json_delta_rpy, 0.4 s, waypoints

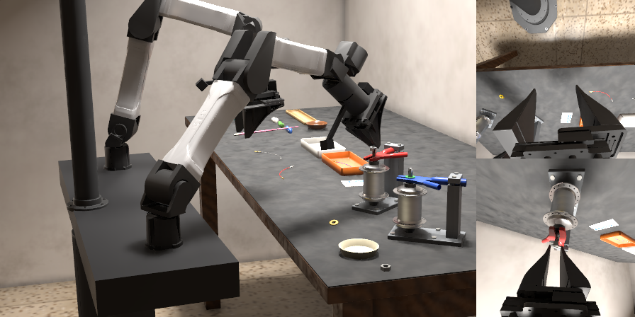R 608 -24 158, 71 20 -67, -35 93 -9, 19. L 353 170 173, 8 -1 -100, 2 100 -1, 75. Camera -180 -1650 568, 27 93 -24, 96 -28 -3

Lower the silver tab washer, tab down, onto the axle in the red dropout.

{"right": {"position": {"x": 0.0, "y": 0.0, "z": -4.0}, "rotation": {"roll": 0.0, "pitch": 0.5, "yaw": 0.4}, "grip": 0.13}}
